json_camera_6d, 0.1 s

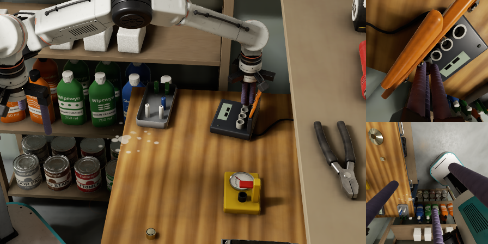R -372 5 1413, -1 75 67, -75 44 -50, 116. L 204 -72 1935, 0 74 67, -81 39 -43, 12. Camera 1302, 1 -75 -67
{"right": {"position": [-0.372, 0.005, 1.413], "rotation": [0.662, 0.505, -0.555, -0.750, 0.436, -0.498], "gripper": 0.116}, "left": {"position": [0.204, -0.072, 1.935], "rotation": [0.581, 0.545, -0.605, -0.814, 0.390, -0.431], "gripper": 0.012}}

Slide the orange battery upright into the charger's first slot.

{"right": {"position": [-0.369, 0.005, 1.412], "rotation": [0.661, 0.505, -0.555, -0.750, 0.435, -0.498], "gripper": 0.116}, "left": {"position": [0.204, -0.063, 1.942], "rotation": [0.582, 0.545, -0.603, -0.813, 0.384, -0.438], "gripper": 0.000}}
